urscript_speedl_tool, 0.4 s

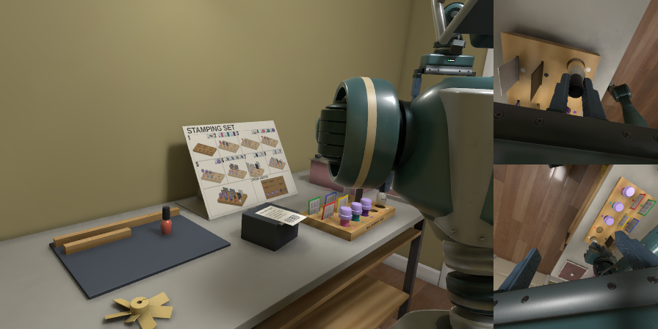R 500 35 891, 0 100 0, -100 0 9, 110. L 463 317 1062, 1 100 0, 71 0 -70, 19. Base. Camera 414, 1 24 97, 100 -5 0

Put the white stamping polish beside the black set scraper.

speedl(in_tool([0.000, 0.000, 0.000, 0.00, 0.00, 0.00]), a=5) # right
rq_move(0) # right
speedl(in_tool([-0.003, -0.002, 0.021, 0.00, 0.00, 0.00]), a=5) # left
rq_move(222) # left
set_base([0.000, 0.000, 0.000])
